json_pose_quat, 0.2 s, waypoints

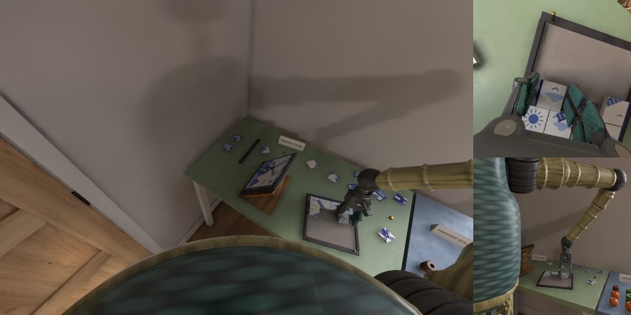R 412 -539 36, -23 11 -97, 41 91 0, 56. Camera 126 -11 884, 63 -8 -77, -12 -99 0
{"arm": {"position": [0.412, -0.539, 0.036], "rotation": [0.127, -0.207, -0.970, -0.029], "gripper": 0.056}}

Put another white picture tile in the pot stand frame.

{"arm": {"position": [0.414, -0.538, 0.038], "rotation": [0.134, -0.198, -0.971, 0.004], "gripper": 0.064}}
